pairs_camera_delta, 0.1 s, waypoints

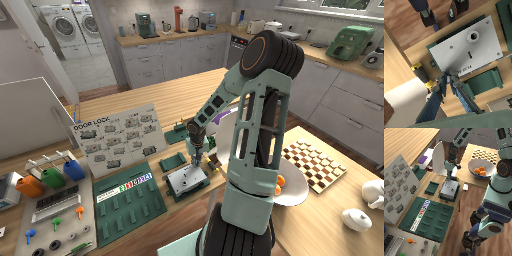R 23 187 810, 0 72 69, -96 20 -21, 9. Base. Camera 771, 0 -73 -69

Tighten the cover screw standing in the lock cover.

position x=+1 y=+0 z=+0 rotation rx=+0.0 ry=+15.8 rz=+15.0 grip=-9 | base forward=+0 left=+0 turn_left=+0.0
